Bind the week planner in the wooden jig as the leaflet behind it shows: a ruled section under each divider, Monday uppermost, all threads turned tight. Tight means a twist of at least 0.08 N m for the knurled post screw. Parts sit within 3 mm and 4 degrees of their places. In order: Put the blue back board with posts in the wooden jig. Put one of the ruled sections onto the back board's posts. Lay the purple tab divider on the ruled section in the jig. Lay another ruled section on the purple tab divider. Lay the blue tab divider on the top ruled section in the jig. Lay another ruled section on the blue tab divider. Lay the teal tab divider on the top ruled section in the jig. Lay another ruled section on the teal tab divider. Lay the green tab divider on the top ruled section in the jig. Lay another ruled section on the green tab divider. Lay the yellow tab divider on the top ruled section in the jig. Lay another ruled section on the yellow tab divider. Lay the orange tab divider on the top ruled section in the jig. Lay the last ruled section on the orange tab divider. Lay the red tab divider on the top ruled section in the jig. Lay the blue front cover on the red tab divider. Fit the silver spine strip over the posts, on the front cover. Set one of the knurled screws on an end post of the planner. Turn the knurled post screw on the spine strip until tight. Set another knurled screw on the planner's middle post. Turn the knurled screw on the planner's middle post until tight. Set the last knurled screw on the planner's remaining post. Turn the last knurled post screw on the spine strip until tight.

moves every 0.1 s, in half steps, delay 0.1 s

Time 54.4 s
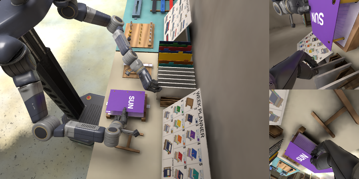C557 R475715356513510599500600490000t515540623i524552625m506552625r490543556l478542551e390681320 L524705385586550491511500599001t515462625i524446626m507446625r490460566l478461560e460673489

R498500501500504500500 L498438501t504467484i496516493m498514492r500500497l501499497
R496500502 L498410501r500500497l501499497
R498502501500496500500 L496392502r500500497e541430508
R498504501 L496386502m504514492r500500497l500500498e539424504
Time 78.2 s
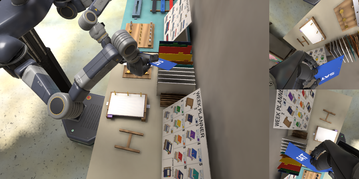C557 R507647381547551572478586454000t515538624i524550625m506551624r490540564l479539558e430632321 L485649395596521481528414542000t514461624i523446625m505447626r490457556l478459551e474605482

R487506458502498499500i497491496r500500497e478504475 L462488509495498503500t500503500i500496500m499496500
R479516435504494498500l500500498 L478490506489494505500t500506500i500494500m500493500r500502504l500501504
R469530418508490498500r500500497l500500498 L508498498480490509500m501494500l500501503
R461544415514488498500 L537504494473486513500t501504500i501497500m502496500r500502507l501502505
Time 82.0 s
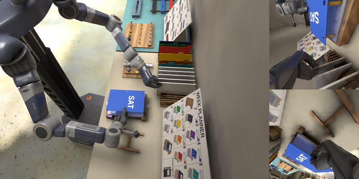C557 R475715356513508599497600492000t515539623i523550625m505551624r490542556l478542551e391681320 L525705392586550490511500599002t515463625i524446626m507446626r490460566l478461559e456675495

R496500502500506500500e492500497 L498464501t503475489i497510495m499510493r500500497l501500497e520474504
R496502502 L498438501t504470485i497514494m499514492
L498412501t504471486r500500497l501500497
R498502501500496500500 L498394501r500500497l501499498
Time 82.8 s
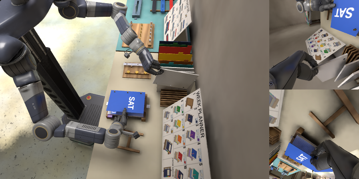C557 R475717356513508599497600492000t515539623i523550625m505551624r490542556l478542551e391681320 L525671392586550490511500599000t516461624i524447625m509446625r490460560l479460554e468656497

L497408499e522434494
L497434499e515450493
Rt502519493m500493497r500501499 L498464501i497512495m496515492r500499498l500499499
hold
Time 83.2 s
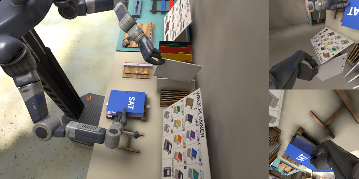C557 R475717356513508599497600492000t515539624i523550625m505551624r490542556l478542551e391681320 L524654391586550490512500599000t516461624i524447625m509446625r490459558l479459552e472642497

hold
Li497513494m502512493r499498499
hold
hold
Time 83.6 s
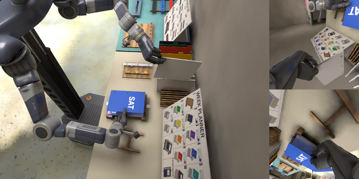C557 R475717356513508599497600492000t515539624i524550625m506551625r490543556l478542551e391681320 L525654391586550490512500599000t517461624i524446625m504448625r490457556l478458551e472641497

L497498503t500472487i496514494
hold
L499500503
hold
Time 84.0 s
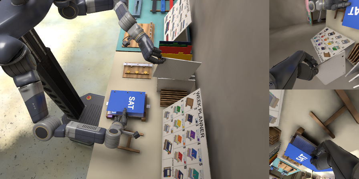C557 R475717356513508599497600492000t515539624i524550625m506551625r490543556l478542551e391681320 L525654392586550490512500599000t517460624i525446625m505447625r490457556l478458551e472641497

hold
hold
R498502501493500499500 L492496502503500497500
R499504503484498499500t502514495i498492497m500494497 L484496503508502494500
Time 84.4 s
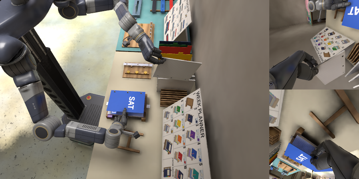C557 R475717356513509599497600492000t515539624i524550625m506551625r490543556l478542551e391681320 L525654392586550490511500599000t517460624i525446625m505447625r490457556l478458551e472641497

R498504505473496499500t501505498i499497499m500498499 L475498503515506489500t499473487
R498504505466496502500t500499500i500501500m500501500 L467498504519508485500
R499502503462498504500t500498500i500502500m500502500 L463496506523510483500
R499500503462500504500t500497500i500504500m500503500 L463496506525510482500
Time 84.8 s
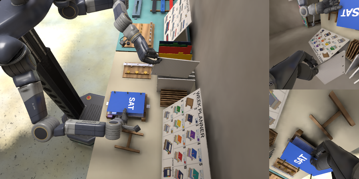C557 R475719356511529595496596471000t515538624i524551626m506552625r490543556l478542551e391680319 L519653392590543492516487598000t517460624i525446625m505447625r490457556l478458551e472638497

R498500496464500503500t500496500i500505500m500504500e512478483 L461498507525510482500
R496504486469500503500t500496500i500508500m500506500r500499504l501498503 L460498505522510481500
R494506478478500504500t500499500i500506500m500505500l501497504 L461496502522508481500t498473487
R495504474487500501500t500498500i500505500m500505500r500498506l500498505 L461496502525508482500e508462488
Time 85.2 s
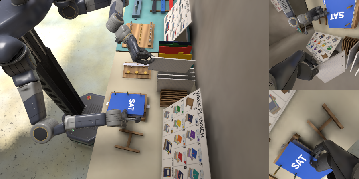C557 R475721354510552585494585448010t514533624i524558626m506558625r490542558l478541552e393676315 L512653393594532491520467592000t517460624i525446625m505447625r490457556l478458551e473633497

R496494467t500491500i500509500m500510500r500499504l500499503 L460496505525510482500
R496478462502502499500r500500504 L460498505525510482500
R504444476502506499500i500506500r500501503l501500502 L460498505525510482500
R513414494502512499500r500500502e515466480 L460498505525510482500
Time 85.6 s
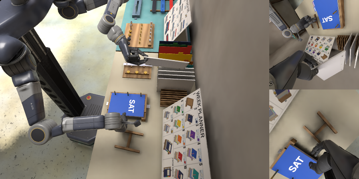C557 R475718346511554583493584446027t514526624i524567626m506568625r490541563l478539556e392674314 L504652394597521489520448583000t516461624i525446625m505447625r490457556l478458551e474625495

R520398511502514499500r500500502e527460481 L463496506525510482500
R523394520502516499500l500500502e534460487 L464496508525508482500
R524396529502516499500r500499501e540460491 L461496507522510481500
R525398530502516499500e543458493 L461498507522510481500
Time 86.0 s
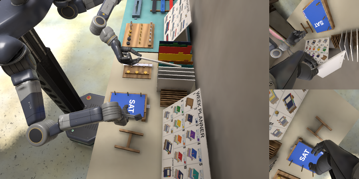C557 R480696349520554582488584448029t514525624i524569626m506569625r490541566l479539559e397666310 L496651394598510485518431570000t516461624i525447625m505447625r490457556l478458551e475618491

R528398531502516499500e547456498 L463496506525510482500
R528398531502516499500e549452502 L465496505523508483500t498472486
R528400533502516499500e553446504 L469498505519506485500
R530400537502516499500e553446509 L476498505515506489500
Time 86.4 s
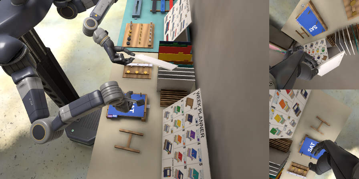C557 R486674355530553579481585450029t514524624i524569626m506569625r490540566l478539560e406656309 L488650395598501479513418556000t515461624i525447625m505447625r490457556l478458551e475611485

R532402540504516498500e555442514 L484498503508504494500
R532404545502516499500e547428511
R533408549502516499500e547418516
R534416550502514499500e547430527
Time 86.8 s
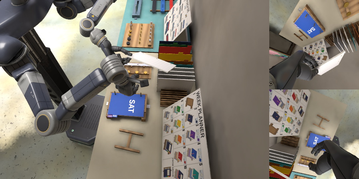C557 R494653363540552575476585454029t514524624i524569626m506569625r490540566l478539560e417642311 L486650395597498476511415551000t515461624i524447625m505447625r490457556l478458551e475609482

R528440542502508499500e539450528 L496498502501500497500
R519464531502504499500e529474524
R508484516e515488513
Re504500505
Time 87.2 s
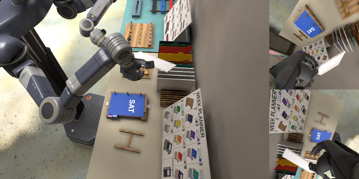C557 R500642372544552573473586456029t514524624i524569626m506569625r490540566l478539560e425631316 L486650395597498476510414551000t515461624i524447625m505447625r490457556l478458551e475608482

Lt497471486i496514494
hold
hold
hold
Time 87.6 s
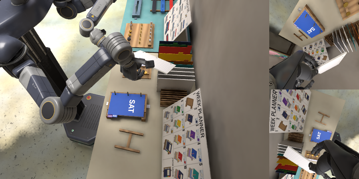C557 R500642371544551573473586456029t514524624i524569626m506569625r490540566l478539560e426631317 L486650395597498476510414551000t514462624i525448625m505447625r490457556l478458551e475608482

hold
R502504508500502500500
R508510516t501503500i500495500m500496500 L498498501
R514518526t501504500m500495500
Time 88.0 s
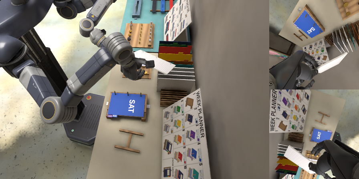C557 R501643372545551573473586457029t514525624i524569626m506569625r490540566l478539560e426631317 L486650395597498476510414551000t514462624i525449624m505447625r490457556l478458551e475608482

R518522534501502502500
R518520534t500503501i500498500m500498500
R513516527t500502500i500498500
R507512519t501509498i499494498m500495498r500501498l500500498 Lt499470485m500511494
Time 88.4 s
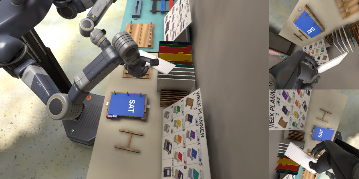C557 R505647379545552573471586457020t515529624i524564626m506564625r490540566l478539560e430632321 L486650395597498476510414551000t514462624i525449624m505447625r490457556l478458551e475608482

R502506510t500505500i500494500m500495500r500501500l501500500
R500502504r500500501
Rt499501501i500497501m500497501l500500501
Rt500503500i500494500m500495500
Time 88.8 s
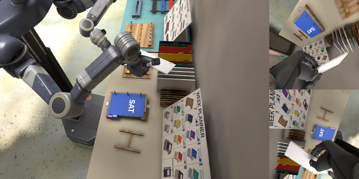C557 R506649381545551573472586457009t515534624i524558626m506559625r490540566l479539559e431633322 L486650395597498476510414551000t514462624i525449624m505447625r490457556l478458551e475608482

Rt500505500i500494500m500495500
Rt500505500m500495500
Rt500501500m500499500
Rt501509496i498493497m500496497r500500498l501500499
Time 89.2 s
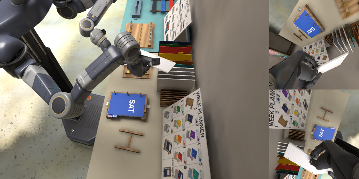C557 R506649381545551573472586457002t515537625i524554626m506554626r490540566l478539560e431633322 L486650395597498477510414551000t514462624i525449624m505447625r490457556l478458551e475608482

Rt502517493i497490495m499493495r500500497l501500497 L496500502500500500500t499477490i496510496m500509496
Rt502521491i497489495m499491495r500500497 Lt499492498i498503499m500503499
Rt502520492m499492496r500500497l501500497 L490498502t500501500i500499500m500499500
R497498497r500500497 L477498506t500502500i501498500m500498500
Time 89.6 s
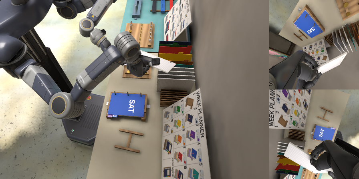C557 R506649381545551573472586457000t515538624i523553625m506553624r490540563l479539557e431633322 L486650396597498477510414551001t514463625i524448625m505447625r490457556l478458551e475608482

R494500487502500499500r500500497l501500498 L463500510498500501500t500502499i501497499m500496499
R489504461504498498500r500500497l500500498e478506475 L460500514496498506500t500503499i501497499m500495500
R480512437505494497500 L469498519493496510500t501504500i500494500m500495500r500502504l500501502
R469526418511492495500r500501497l500500498 L497498521488492517500t501503500i499494501m501496501r500501503l501502505
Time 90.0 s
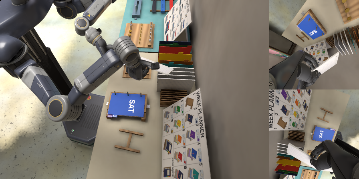C557 R505650375544550574473587458000t515538624i523553625m506553624r490540560l479539554e429634320 L479650398597500477512416553008t514466624i525444624m505442625r490457556l478458551e475609480

R460540413516490492500 L524498524482490524500r500502507l500501504
R455552417520486491500 L543500526479488527500r500500504e484524584
R451562426522482490500m500493497r499501499l500501499 L549504530478486528500t501499500r500501506l501501505e479532580
R445574437524482491500 L551508529478486528500t501494499i499502500m500502499r500501503l501501503
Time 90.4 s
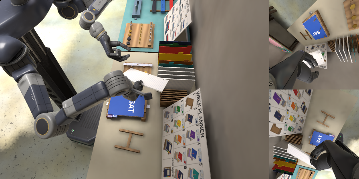C557 R496659357540537584481593468000t515538624i523552625m506553624r490541557l479539552e415646310 L485651403598515484522427564014t515468624i524439625m506439625r490459563l478460556e473613492

R445580448526480490500e428576496 L551510529477486526500t500498500m500502500r500501503l501501503
R446586459527480487500r500501499l500501499e435572508 L551514529477486526500t500495499m500503499r501500500l501500500
R447592467525480488500e445570519 L552518531477486526500t500501501m501500500r500500501l500500501
R450596481525480488500e457564526 L554522532476484524500t500496499i500502499m500502499r500500499l500500499
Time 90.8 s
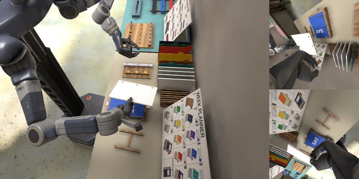C557 R484677346529517594493599485000t515538624i523552625m506553624r490542557l478541551e398664309 L496654410594533491527444578008t515464623i523441625m506441625r490460566l479461559e468622508

R456598496524482489500e467556528 L554526532476484524500t500503501i500499501m500499501r500500501l500500501
R466598511518486492500e477548532 L557530533475486522500t500502501i501499501
R473594523514490496500e488540532 L557534533475486522500
R484576527507492497500e496528526 L558542535474484521500
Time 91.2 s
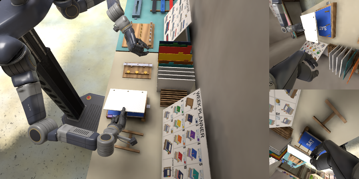C557 R475698346518499598501600501000t515538624i523552625m506553624r490542556l478541551e390677315 L509661417587548494526465590010t515466624i524440626m506441625r490460567l479461560e462633517

R493556523504496498500e502518519 L561552536472484520500r500500499
R498532514e502508510 L561564536471484513500
R499514507 L555574534473484508500
R499504503 L544582528477488497500
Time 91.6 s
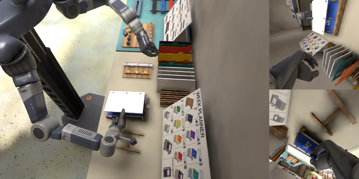C557 R474708350516496599501600504000t515538624i523552625m506553624r490542556l478541551e389681320 L522674424581558493517488598011t515466625i524440626m506441626r490460566l479461560e455646522

L532584521480492489500
L517568512487496486500
L505544506495498489500
L499520503497498495500
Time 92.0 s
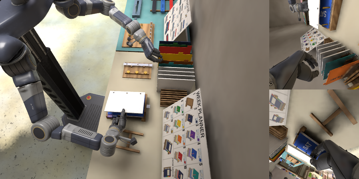C557 R474709350516496599501600503000t515538624i523552625m506553624r490542556l478541551e389681320 L528690428585552490512499599011t515466625i524440626m506441626r490460566l479461560e446662522

L498506501
hold
hold
hold
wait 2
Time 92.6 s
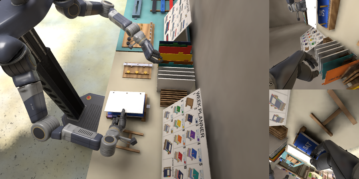C557 R474709350516496599501600503000t515538624i523552625m506553624r490542556l478541551e389681320 L529692428586550490511500599011t515466625i524440626m506441626r490460566l479461560e444665521

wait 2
R499502512501498502500 L487506501497506499500
R500504520502496504500 L477516502496512500500
R503504521503496505500 L476522505494512501500
R502502514 L477524497494514501500e541400518
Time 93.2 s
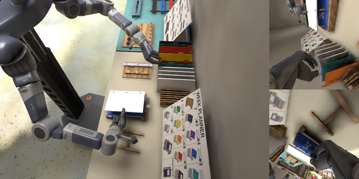C557 R474709352514496599500600504000t515538624i523552625m506553624r490542556l478541551e390682320 L526694428585550486515502599011t515466625i524440626m506441626r490460566l479461560e444662524

R501502511499498503500 L482526499495512503500e572346502
R501502511500498504500 L490524507496508502500e580338472
R499504507501498502500 L502522508496506500500e565384455
R499508503 L515522504496506500500
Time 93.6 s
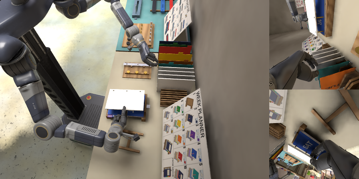C557 R475710355513496599496600504000t515538624i523552625m506553624r490542556l478541551e392681321 L523700428583550477524506597011t515466625i524440626m506441626r490460566l479461560e455635524

R498510501 L521520502496504500500
R498510501 L520514504494502501500t500497500i500503500m500502500
R496508502 L511508504t500493500i500506500m500505500
R496504502500504500500 L503502503i500507500m500506500
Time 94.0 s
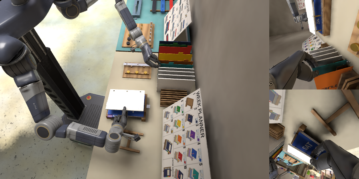C557 R475712355512496599497600504000t515538624i523552625m506553624r490542556l478541551e392682321 L527704429583549472526510596010t515466625i524441626m506441626r490460566l479461560e462628517

R496502500500506500500 Lt500494499i499507499m500506499e495514504
R496500500500506500500 Lt500496499i499503499m500502499l500500499
R497502499500506500500 Lt501484494i498507497m500506497r500500498l500500498
R498502501t503521491i498491496r500501499l500501500 L497494499t503473488i497512495m499510494r500500497l501500497
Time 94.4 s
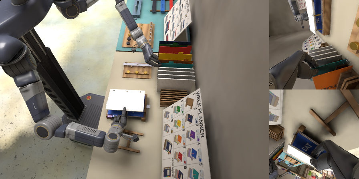C557 R475713355516496599497600504000t515538624i523552625m506553624r490542556l478541551e391683322 L528704429583549472526510596000t515461625i524447626m506447625r490460566l479461560e462629518

L497476499502496499500t504469484i496515493m499513492r500500497
R498502501502498499500 L497454497504492498500t504471485r500500497l501499497
R498502501502496499500 L497452497504490500500i496516492m498514492r500500497
R498500501 L497462497504490500500i497516493r500500497l500500498
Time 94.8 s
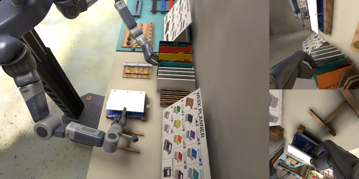C557 R475714355517496599497600505000t515538624i523553625m506553624r490543556l478542551e390683322 L528699429584549475523509597000t515457624i523447626m509447625r490460562l479461557e459629521

L491472486i496515493r500500497l500500498
R498500501 L491472486504496498500e432666505
R498502501 L500470504505492497500t502471485r500499498l500499498e435652484
R498502501500498500500 L503470512506488499500e463588477
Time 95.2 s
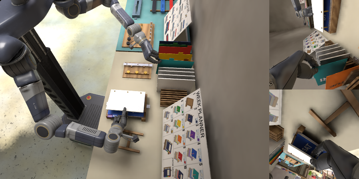C557 R475714355515496599497600505000t515538624i523553625m506553624r490543556l478542551e391683322 L527693427584550481519506598000t516458624i524448625m509447625r491460559l479460554e448653525

L501462506506490499500
L497430499504494498500t504471485r499499498l500499498
L497402499
L498388501500498500500
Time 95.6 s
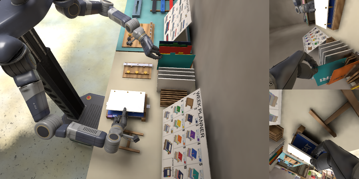C557 R475715355515496599497600505000t515538624i523553625m506553624r490543556l478542551e392682322 L528683429586550489512502599000t515458624i523447625m509447625r490459557l479459552e444663523

L497394499r500498499
L497414499
L497442499
L497470499m496515491
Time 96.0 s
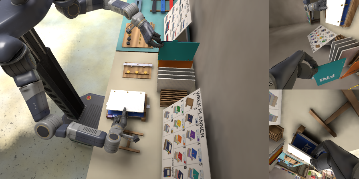C557 R475715355515496599497600505000t515538624i523553625m506553624r490543556l478542551e392682322 L528661429586550489511502599000t515458624i523447625m509447625r490457556l478459551e450653524

hold
hold
Lm498514492
hold
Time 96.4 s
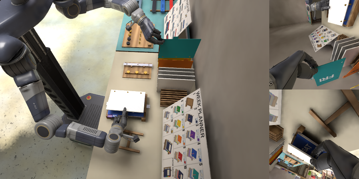C557 R475715355515496599497600505000t515538624i523553625m506553624r490543556l478542551e392682322 L528657428586550489511502599000t515458624i522447625m506447625r490457556l478459551e451651524

hold
L498500501m496515491
hold
hold
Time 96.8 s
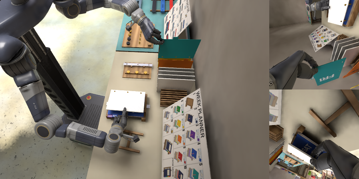C557 R475715355515496599497600505000t515538624i523553625m506553624r490543556l478542551e392682322 L528658429586550489511502599000t515458624i523447625m508447625r490457556l478459551e451651524

Lm500513493
hold
R497500499498500501500 L496498500t505471486i498514494m499514492
R498502501491500500500 L492498497504502498500m496516491
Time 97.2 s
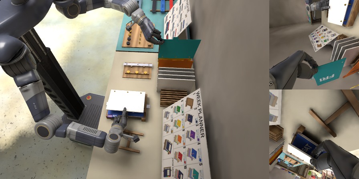C557 R475715355515496599497600505000t515538624i523553625m506553624r490543556l478542551e392682322 L528658429586550489511502599000t515458624i523447625m509447625r490457556l478459551e451651524

R498506501482498499500 L484496490509504496500m498515491e511478499
R497508503473496499500 L474494481516508492500i496513494m502511494e516470497
R499510503466494498500t502514495i499494498m500496498 L465494476523510492500
R499506503462496500500t500503499i500499499m500499499 L461492472524512491500t504471485m501512493
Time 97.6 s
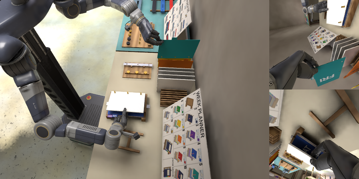C557 R475717356513509599497600492000t515538624i523553625m506553625r490543556l478542551e391682321 L525657426587548490514495599000t515458624i524447626m505447625r490457556l478459551e452647524

R499502503461498502500t500499500i500501500m500501500 L460492470526512490500i497515493
R498500501462500504500t500497500i499502500m500502500e509480481 L460492470526510490500t503472486i497516493m499514492
R497500499464500503500t500496500i500503500m500503500 L461492472524510491500m496515491
R497502493466500502500i500502500 L461492472525512493500
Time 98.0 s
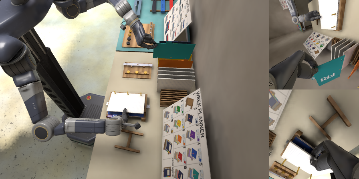C557 R475719356511536593496593464004t515536624i523555626m506555625r490543556l478542551e392679318 L517656420589544491521475594000t516457624i523447626m509447625r490457556l478459551e458640521

R496504486473500504500t500499500i500502500 L461492472527512492500
R496506478484500503500 L461494472526512490500m500511494
R496502471492500502500t500496500i500507499m500506499r500499502l500499501 L460494470524512491500
R494486463t500491500i500510499m500511500r500498506l501498505 L460492470524512491500
